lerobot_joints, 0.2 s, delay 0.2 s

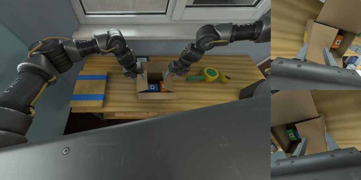R joints 97 54 -122 117 -53 -3 -20, 444 -313 137, 4 22 -98, -18 -96 -22, 58. L joints 78 -1 -90 83 -69 -6 -18, 467 -105 145, -6 -34 -94, -14 -93 35, 49. Torso joints 798. Base. Camera 112 -14 694, 45 -9 -89, -19 -98 0
{"right_j1.pos": 97.4, "right_j2.pos": 53.5, "right_j3.pos": -122.0, "right_j4.pos": 116.7, "right_j5.pos": -52.6, "right_j6.pos": -3.1, "right_j7.pos": -20.3, "right_grip.pos": 53, "left_j1.pos": 77.7, "left_j2.pos": -0.9, "left_j3.pos": -89.8, "left_j4.pos": 83.0, "left_j5.pos": -69.1, "left_j6.pos": -5.9, "left_j7.pos": -18.0, "left_grip.pos": 44, "t1.pos": 797.7, "forward.pos": 0.0, "left.pos": 0.0, "turn_left.pos": 0.0}

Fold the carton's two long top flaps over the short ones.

{"right_j1.pos": 102.8, "right_j2.pos": 32.7, "right_j3.pos": -120.6, "right_j4.pos": 109.4, "right_j5.pos": -64.1, "right_j6.pos": 2.2, "right_j7.pos": -5.1, "right_grip.pos": 100, "left_j1.pos": 77.5, "left_j2.pos": 2.5, "left_j3.pos": -86.5, "left_j4.pos": 100.2, "left_j5.pos": -69.4, "left_j6.pos": -6.6, "left_j7.pos": 29.0, "left_grip.pos": 1, "t1.pos": 794.6, "forward.pos": 0.0, "left.pos": 0.0, "turn_left.pos": 0.0}
